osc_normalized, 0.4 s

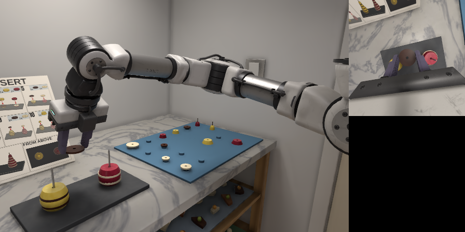R 727 320 135, 43 3 -90, 5 -100 0, 43. Base. Camera 174 530 352, 70 -67 -25, -69 -72 2

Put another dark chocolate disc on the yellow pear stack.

[-0.148, 0.307, -0.008, 0.000, 0.000, 0.000, 0.25, 0.000, 0.000, 0.000]
